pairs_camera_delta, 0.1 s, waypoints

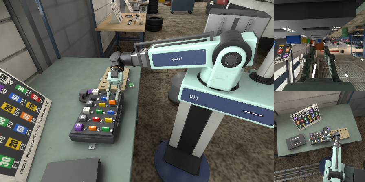R -114 32 660, -6 89 -45, 100 4 -5, 28. Base. Camera 537, 0 -79 -62

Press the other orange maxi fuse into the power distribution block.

position x=+0 y=+2 z=+2 grip=-10 | base forward=+1 left=+0 turn_left=+0.0
